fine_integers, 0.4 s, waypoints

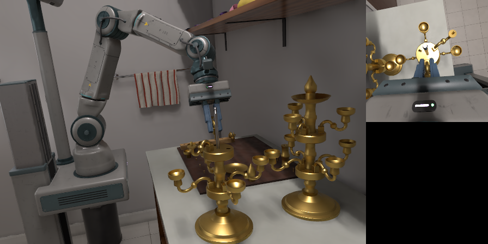R 427 -367 278, -3 -46 -89, -100 8 -1, 13. Base. Camera 209 -1083 479, 18 96 -23, 97 -21 -10
42690,-36684,27754,18676,-20273,4612,1312,0,0,0

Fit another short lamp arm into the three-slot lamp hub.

42361,-36643,26221,18824,-20166,4651,12,3,0,-2
